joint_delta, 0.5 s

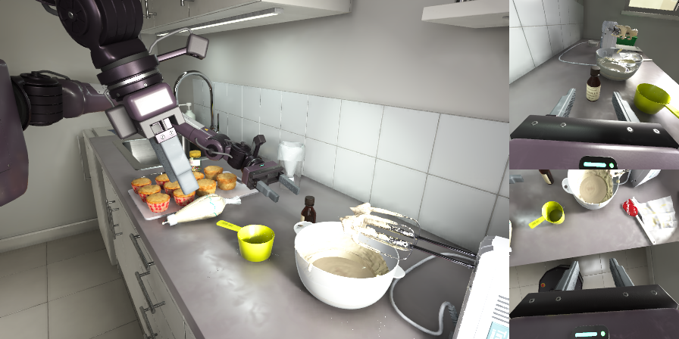R joints 135 19 -111 92 -68 27 125, 539 -20 262, 31 14 -94, 66 -75 10, 55. L joints 80 76 -110 82 13 31 -97, 640 372 82, 75 -61 -25, -63 -78 0, 67. Torso joints 729. Camera 716 -378 410, -20 92 -33, 98 21 1

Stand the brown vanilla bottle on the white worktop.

L505511502507492506497500
